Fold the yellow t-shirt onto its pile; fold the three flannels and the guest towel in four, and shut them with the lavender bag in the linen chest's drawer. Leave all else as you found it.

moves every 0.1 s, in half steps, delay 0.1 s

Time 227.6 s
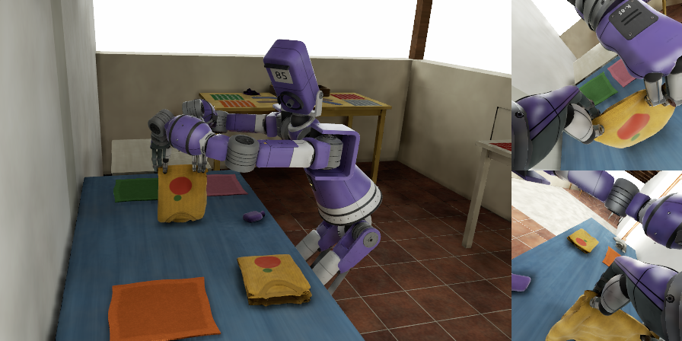C519 R458634647500600500526500403003t514538623i518556626m503555625r487549622e465613736 L425634639500600499529499404003t517459622i523441626m504441626r487448622e493601585

R507446486 L507448486
R507452483 L508452484
R506464484 L507464486
R505474489 L505472489
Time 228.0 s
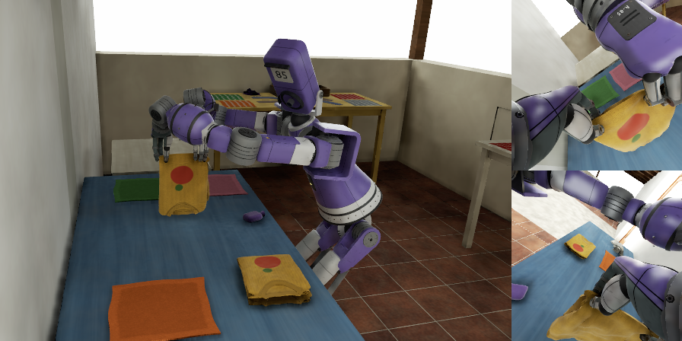C519 R459624644500600500526500403003t514538623i518556626m503555625r487549622e463607732 L426624636500600500529499404003t517459622i523441626m504441626r487448622e495596584

R502486494 L502486494
L499494497
hold
hold
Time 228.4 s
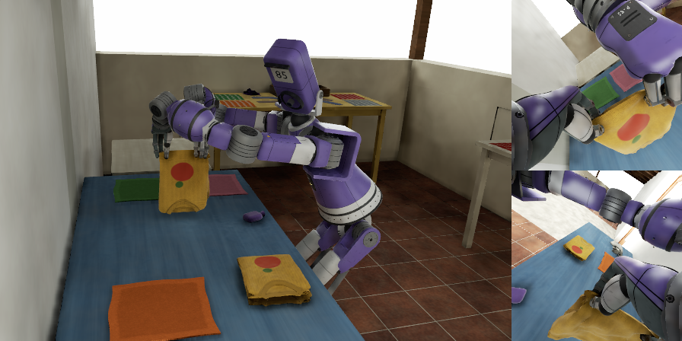C519 R459623643501600500526500403003t514538623i518556626m503555625r487549622e463606731 L427622635501600499529499404003t517459622i523441626m504441626r487448622e495595584

hold
hold
B499502500
B498505500
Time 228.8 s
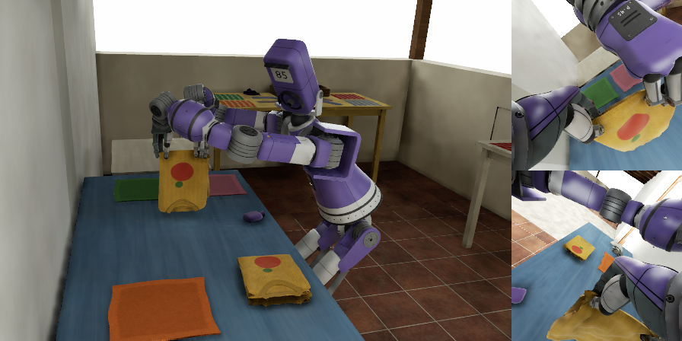C519 R459623643501600500526500403003t514538623i518556626m503555625r487549622e463606730 L427623635501600499529499404003t517459622i523441626m504441626r487448622e495595584

B496509500
B494512500
B493516500
R503498499 B492519500
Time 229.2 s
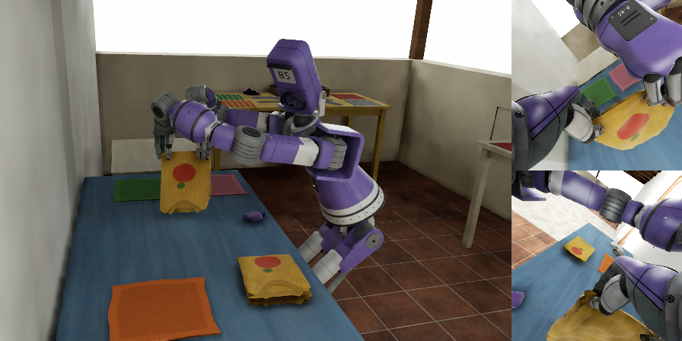C519 R462623640501600500526500403003t514538623i518556626m503555625r487549622e466606728 L429623632501600499529499404003t517459622i523441626m504441626r487448622e497595581

B491522500
B489525500
B488527500
B487530500
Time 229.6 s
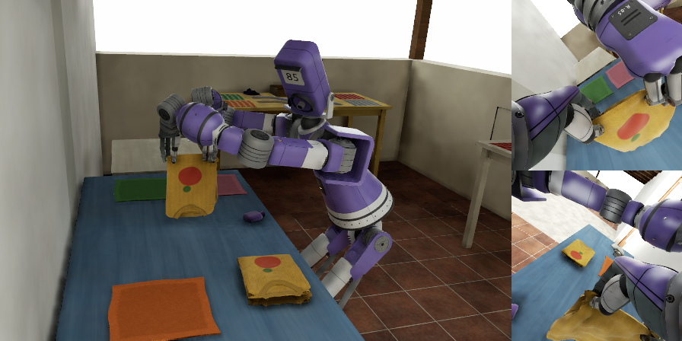C519 R470622631501600500526500403003t514538623i518556626m503555625r487549622e473606718 L437622622501600499529499404003t517459622i523441626m504441626r487448622e505595571

B485533499
B485534499
B484536500
B483538500
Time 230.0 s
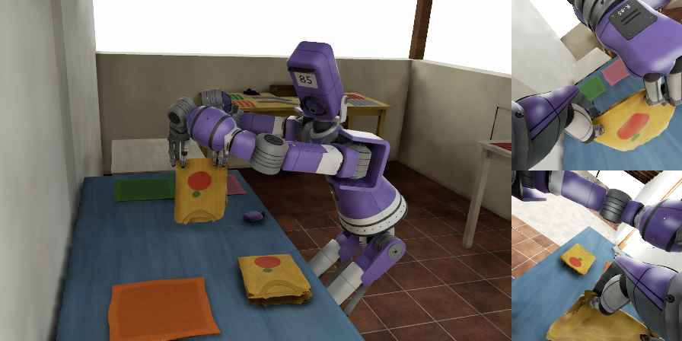C519 R479622619501600500526500403003t514538623i518556626m503555625r487549622e484606705 L447623610501600499529499404003t517459622i523441626m504441626r487448622e515595559

B483538500
B483539500
B483540500
B483540500
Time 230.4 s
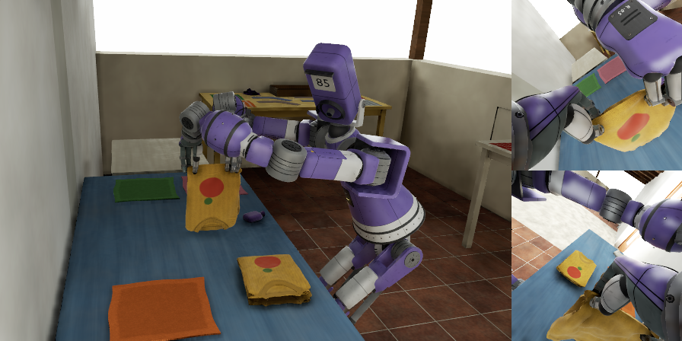C519 R491622604501600500526500403003t514538623i518556626m503555625r487549622e495606691 L458622596501600499529499404003t517459622i523441626m504441626r487448622e526595545

B483540500
B483539499
R500500500 B483539499
B483537500
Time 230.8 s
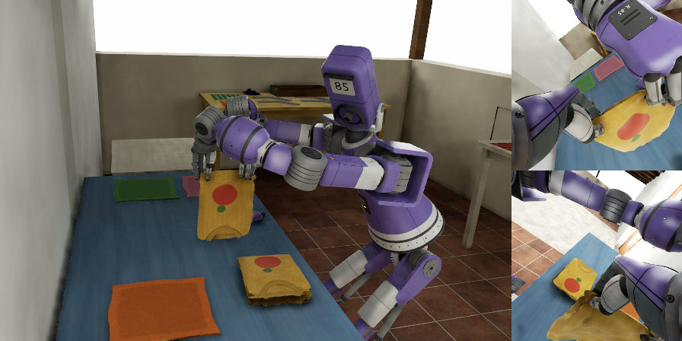C519 R501622591501600500525500403003t514538623i518556626m503555625r487549622e503606680 L468622583500600499529499404003t517459622i523441626m504441626r487448622e535595534

B484536500
B485535500
B486533500
B486530500
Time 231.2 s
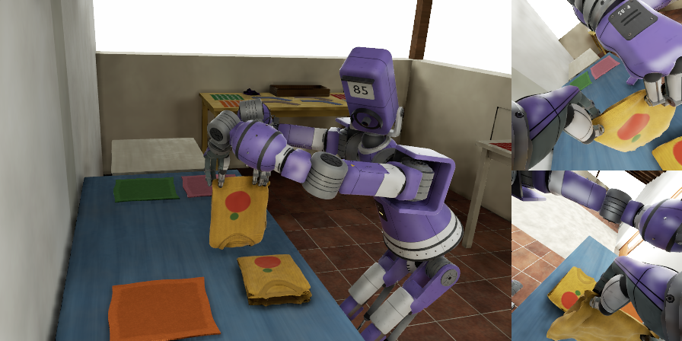C519 R512622577501600500525500403003t514538623i518556626m503555625r487549622e516606664 L480622569501600499529499404003t517459622i523441626m504441626r487448622e547595517

B488527500
B489525500
B490523500
B492519500
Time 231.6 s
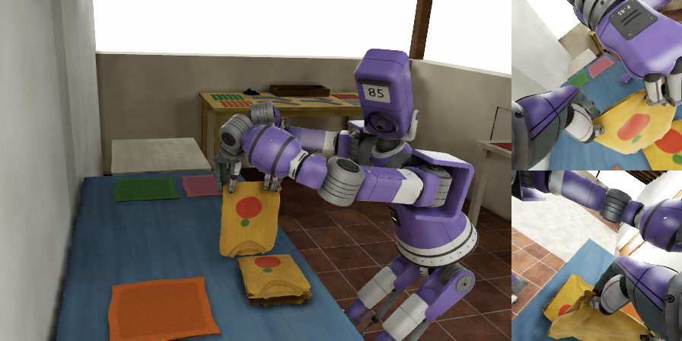C519 R519622569501600500525500403003t514538623i518556626m503555625r487549622e522606657 L486622560500600499529499404003t517459622i523441626m504441626r487448622e553595510

B493516500
B495512500
B496509499
B498505500
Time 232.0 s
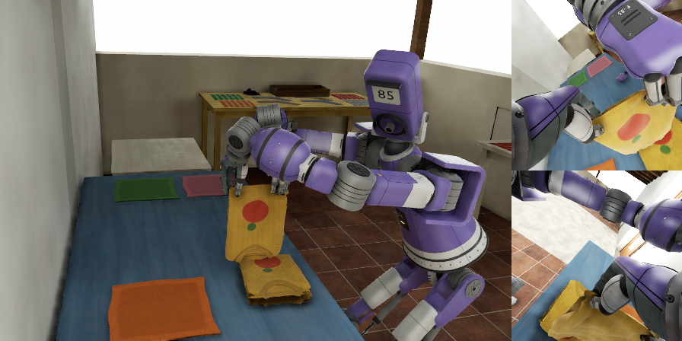C519 R523622563500600500525500403003t514538623i518556626m503555625r487549622e527606651 L491622555500600499529499404003t517459622i523441626m504441626r487448622e558595504

hold
hold
hold
hold
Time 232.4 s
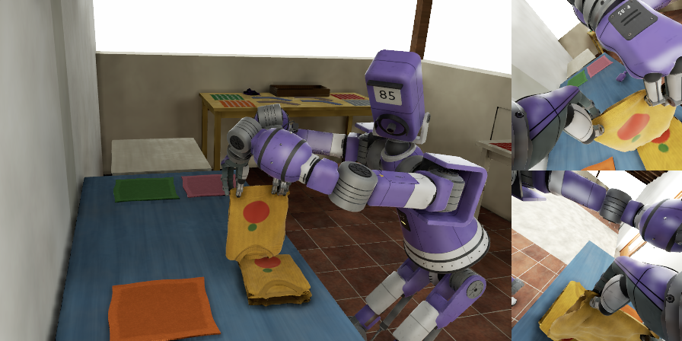C519 R524622563501600500525500403003t514538623i518556626m503555625r487549622e528606650 L491623554501600499529499404003t517459622i523441626m504441626r487448622e559595503

hold
hold
hold
hold
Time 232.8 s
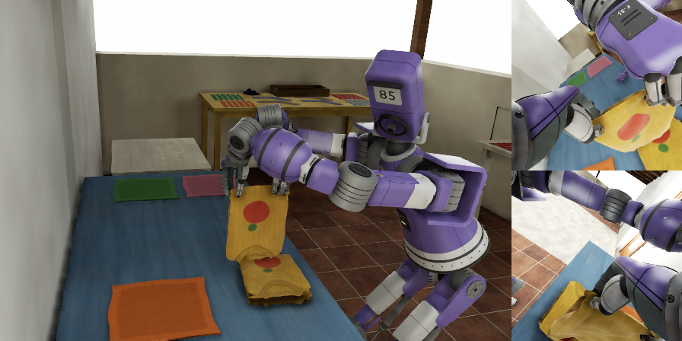C519 R524622563501600500525500403003t514538623i518556626m503555625r487549622e528606650 L491622554501600499529499404003t517459622i523441626m504441626r487448622e559595503

hold
hold
hold
hold
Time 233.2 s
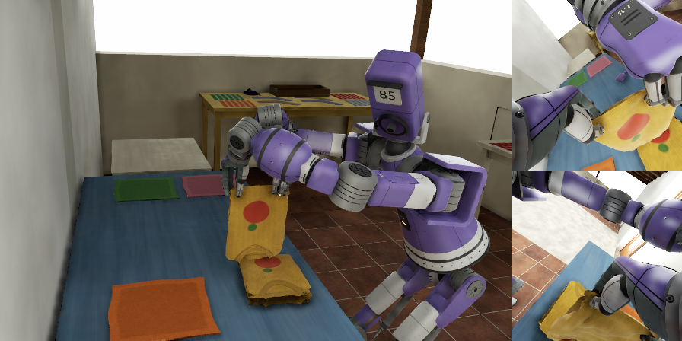C519 R524622563501600500525500403003t514538623i518556626m503555625r487549622e528606650 L491622554501600499529499404003t517459622i523441626m504441626r487448622e559595503

hold
hold
hold
hold
hold
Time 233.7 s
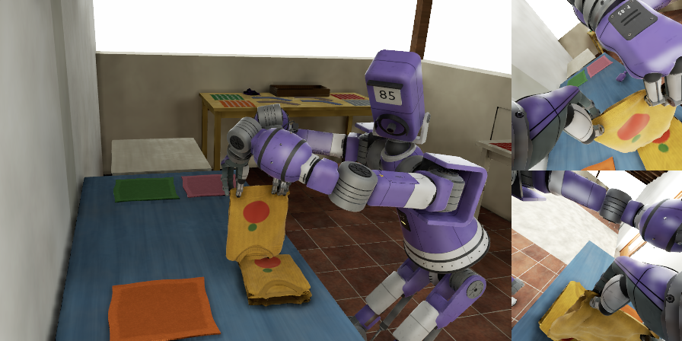C519 R524622563501600500525500403003t514538623i518556626m503555625r487549622e528606650 L491622554501600499529499404003t517459622i523441626m504441626r487448622e559595503

R507500486 L506500487
R513500470 L513500470
R520500451 L519500450
R525500437 L524500439500502500500
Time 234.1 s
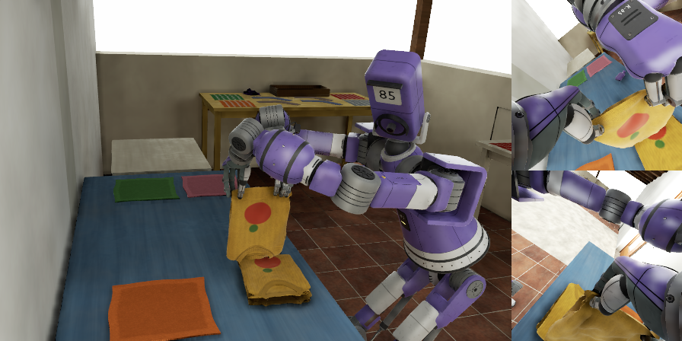C519 R526622557501600500525500403003t514538623i518556626m503555625r487549622e527606645 L493622549500600499529499404003t517459622i523441626m504441626r487448622e561596498

R529500431 L528500432
R530500426 L530500429500502500500
R530500426e498486438 L530500429e536504457
R529502428e502482436 L528502430501502498500e533498457
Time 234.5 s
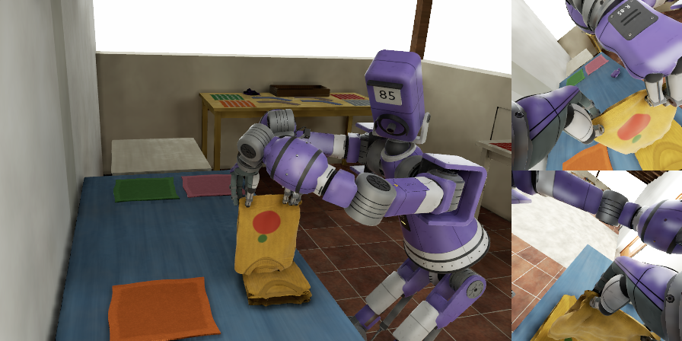C519 R532623542501600501525500403003t514538623i518556626m503555625r487549622e526604631 L499623534500600499528499404003t517459622i523441626m504441626r487448622e568598488

R529500431 L527500431501504498500
R527500434 L526500436
R524502439 L524504439500502500500
R523502441499500502500 L522502442
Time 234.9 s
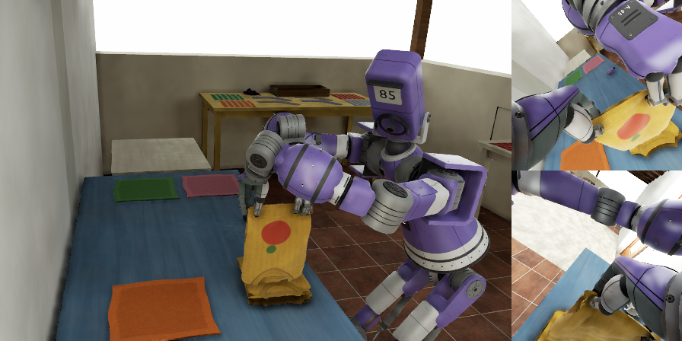C519 R538623527501600501526500403003t514538623i518556626m503555625r487549622e527601618 L505623520500600500526500403003t517459622i523441626m504441626r487448622e574599481

R522502442 L520502444
R522502445 L519502446
R517502449 L517502449
R516504451 L515504452
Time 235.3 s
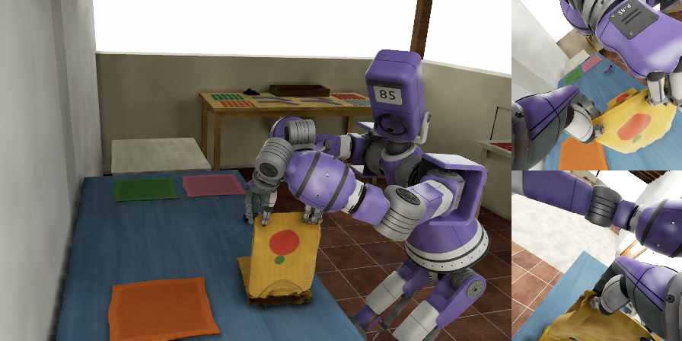C519 R542623517500600501526501403003t514538623i518556626m503555625r487549622e529600610 L508623510500600500526500403003t517459622i523441626m504441626r487448622e578600477

R514508454e515490459 L514508454
R514516457e514484468 L513516456e516500487
R513536458e512490474 L513536456
R513558456e513490473 L512556457
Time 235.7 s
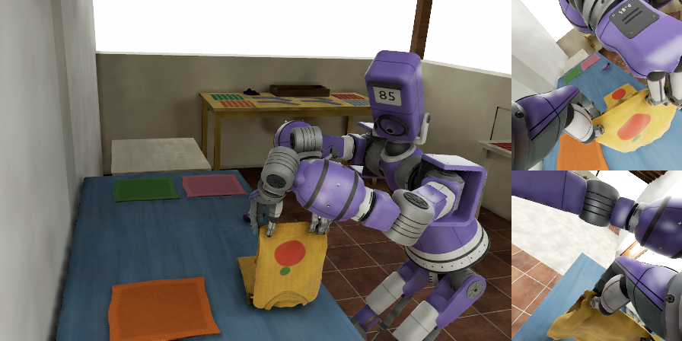C519 R544626507500600501526500403003t514538623i518556626m503555625r487549622e532598601 L511626500500600500526500403003t517459622i523441626m504441626r487448622e582601475

R508568462e511494481 L510570463
R505564474e506504487 L505566474
R502550497497500501500e496514502 L502552494498502499500
R498530518494500498500 L496528517497502501500
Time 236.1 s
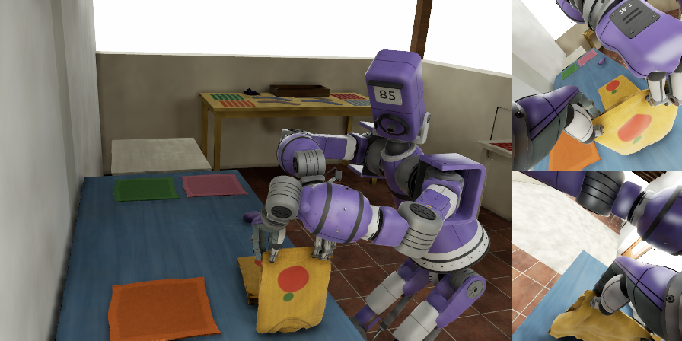C519 R546640500500600500526500403003t514538623i518556626m503555625r487549622e534599597 L513641493501600500526500403003t517459622i523441626m504441626r487448622e586607471

R490516544491500496500 L490514544493500500500
R485512567488500497500 L485512567489500498500
R480508580483500496500 L480508580488500497500
R478508587484500494500 L481508586488500497500r500501500
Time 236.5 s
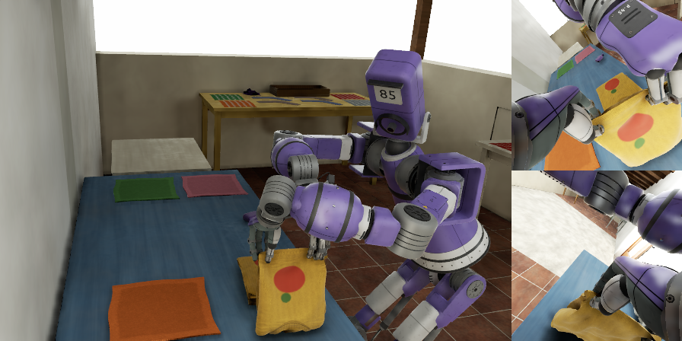C519 R543643512502600491526491404003t514538623i518556626m503555625r487549622e528604613 L510643505502600493525493404003t517459622i523441626m504441626r487448622e582608474

R481512583484500494500 L482512584488500497500
R483518575486500496500 L483516575488500497500
R485522567488500497500m501491496 L483520568488500497500e466492530
R486526565489500495500 L485526562489500498500
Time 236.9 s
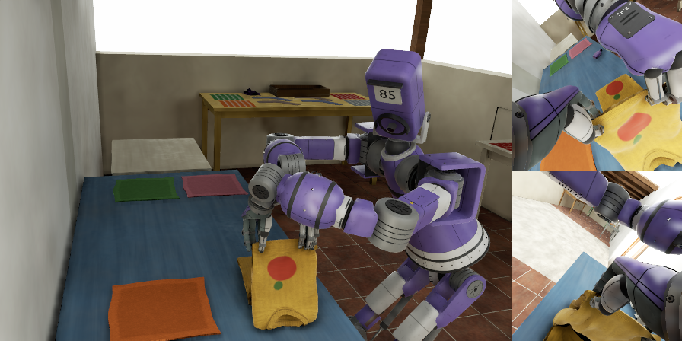C519 R540647528505598480525479405002t514538623i518556626m503555625r487549622e526612634 L507647521504599484525483405003t517459622i523441626m504441626r487448622e575607480

R488532562491500496500 L486530560489500498500
R486534560489500498500 L488534562488500497500
R486538560491500496500e520536571 L488538562488500497500
R486540560489500495500e525534572 L486538560489500498500
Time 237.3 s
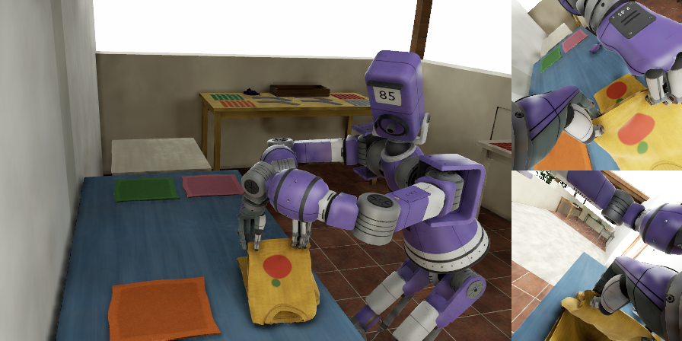C519 R538653540507596473524472407002t514538623i518556626m504555626r487549622e528619646 L504653532506597476525475406003t517459623i523441626m504441625r487448622e569607485

R487538559489498495500 L487538559489500498500
R488538557488500497500 L487538559488500497500
R488538557488500497500 L488536557488502497500
R487540559488502497500 L487536559488502497500m501509496
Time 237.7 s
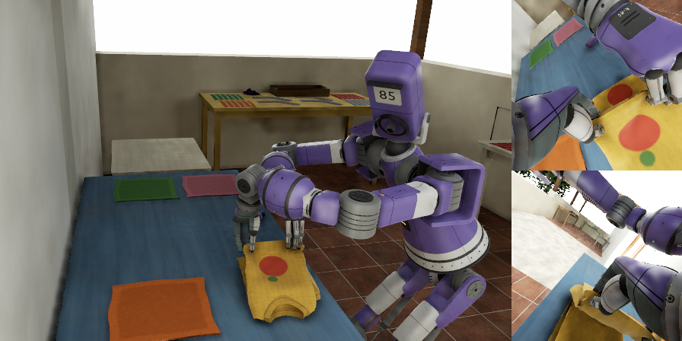C519 R535662553510593464524462410002t514538623i518556626m504555626r487549622e536629664 L501662546509594467524466409003t517459623i523441626m504441625r487448622e560610498

R487538559489502495500 L487538559488502497500e469504561
R488538557489502498500 L487540559488502497500e471504565
R489538553489504498500i502480492 L489536553489504498500
R491536547489504498500 L491534547491504499500
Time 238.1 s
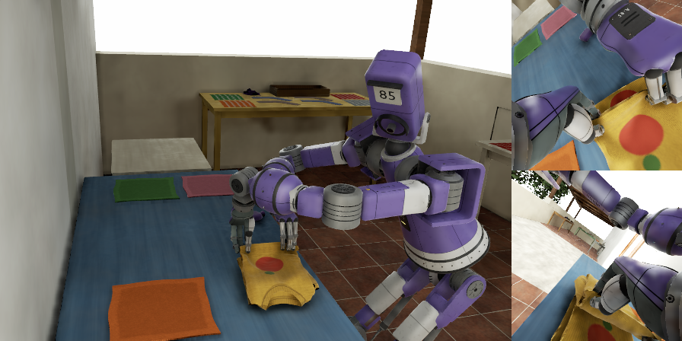C519 R532670565511589456521454414002t514538623i517556626m504555626r487549622e545635675 L499670558511590459521457412003t517460623i523441626m505441625r487449622e554611512

R491526535492502497500 L493526536493502500500
R493518524494502498500 L495518526493502500500
R497510512 L497510512
R499506504500500500500
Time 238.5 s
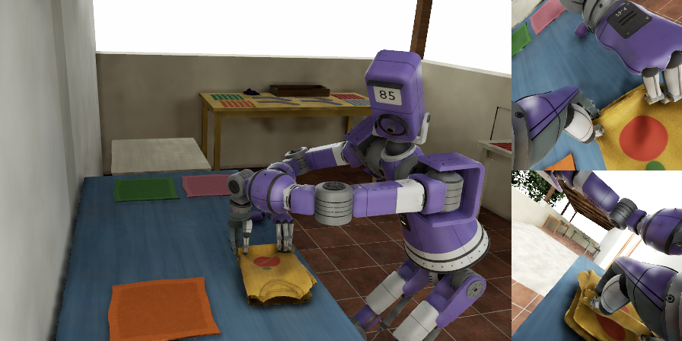C519 R531674570511587451519450416002t513538623i516556626m504555626r487549622e549637679 L498674563510588454520453414003t517460623i523441626m505441625r487449622e552613518

hold
hold
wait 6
R499502502 L499502502
R498504503
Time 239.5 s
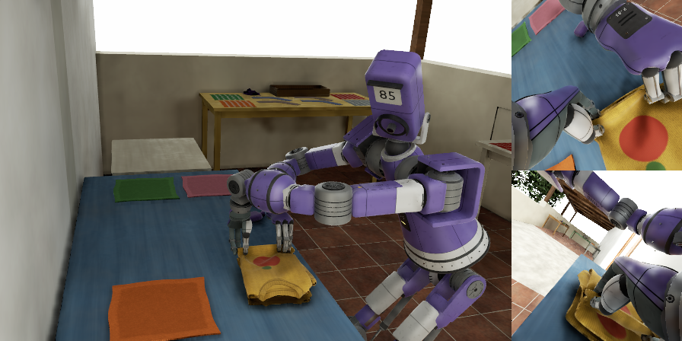C519 R531674570511587451519450415002t513538623i516556626m504555626r487549622e550638679 L498674563510588454520453414003t517460623i523441626m505441625r487449622e552613519

R497506505 L498506503
R496508507t505526489 L495508504501500498500i497518493m500509496
R496508507t504519493i504485494m501494497r500502500 L495506504t500484494i497514495m500506497r500498500
R496506507t502508498i504493497m500499498r500506499 L497504505t499497499i499505498m500502499r500494500
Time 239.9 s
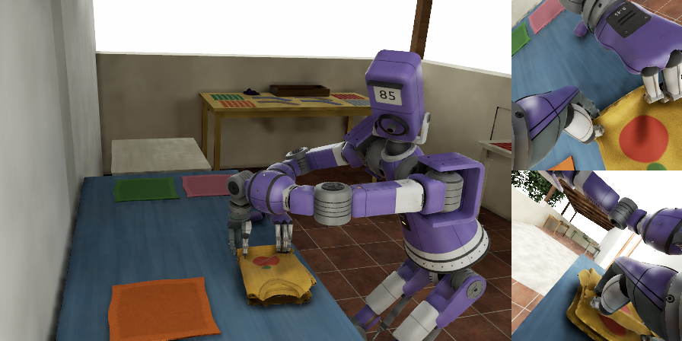C519 R531675571511587451519450415002t514538623i516556626m504555626r487549622e550638680 L497675564510588454519453414003t517460623i522441626m504442625r487449622e552614520

R497504505t501494501i503506499m500508500r500512499 L497502505t499509501i500496499m500496500r500488500
R498502506t500498500i501502499m500503499r500507499 Lt499506501i500499499m500498500r500493500
R498500506503500499500t500493500i501507499m500507500r500509500 L499500504502500501500t499512502i500493500m500493500r500491500
R499498504504500501500t500496500i501504500m500502500r500503500 L499500504504500501500t499506501i500497500m500497500r500497500
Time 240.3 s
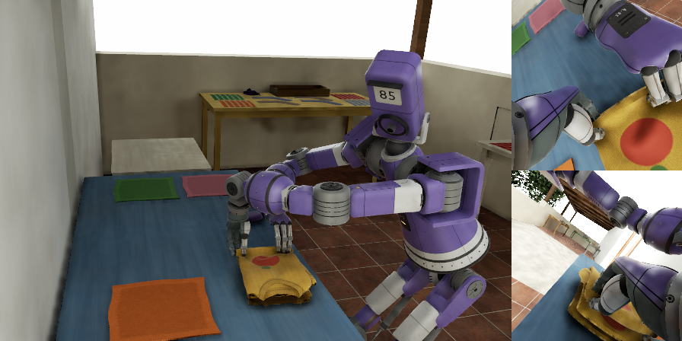C519 R530676573511587452519450415010t515534624i521560625m504560625r487559621e551638680 L497676565511589455519453414012t516466624i521439625m504439625r487439622e552614522

R499498502506500502500t500492500i500509500m500507500r500508500e493484500 L499500504504500501500t500508500i500493500m500493500r500493500
R498500503508500503500t500497500i500503500m500503500r500503500 L498498506506500502500t500501500i500499500m500499500r500499500
R498500506508500503500t500494500i500505500m500506500r500507500 L498498506506500502500t500503500i500496500m500496500r500495500
R500500507509500501500r500504500 L498500506506500502500t500502500
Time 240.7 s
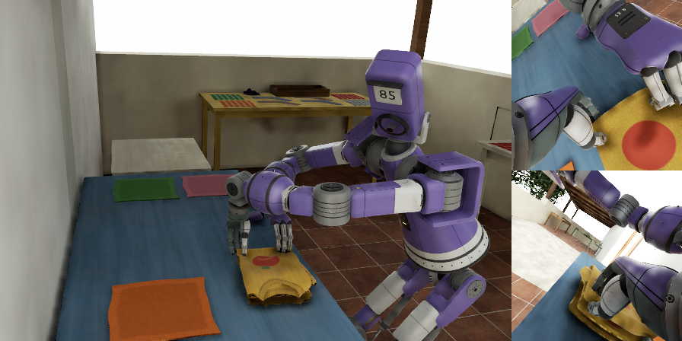C519 R530676574510589456520455413023t515528624i521567625m504566625r487566621e550635681 L496675566510590458520457412025t515473625i521434625m504433625r487433622e552615521

R496498509512500503500 L497500512511500502500
R494496516518500505500 L494498520515498503500
R493496522527502506500 L491496525520496506500
R492492526532504507500 L491494528524496507500
